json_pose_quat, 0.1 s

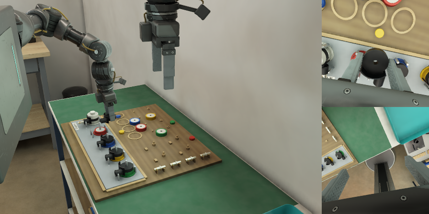R 456 -30 1308, 0 0 -100, 0 -100 0, 110. L 352 570 929, 7 2 -100, 25 -97 0, 47. Base. Camera 317 -689 1539, 18 89 -42, 98 -21 -1
{"right": {"position": [0.456, -0.030, 1.308], "rotation": [0.000, -1.000, 0.000, 0.001], "gripper": 0.110}, "left": {"position": [0.352, 0.570, 0.929], "rotation": [0.004, -0.991, -0.125, -0.037], "gripper": 0.047}, "base": [0.000, 0.000, 0.000]}

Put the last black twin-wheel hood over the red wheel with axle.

{"right": {"rotation": [0.000, -1.000, 0.000, 0.000]}, "left": {"position": [0.307, 0.586, 0.927], "rotation": [0.003, -0.991, -0.125, -0.035], "gripper": 0.034}}
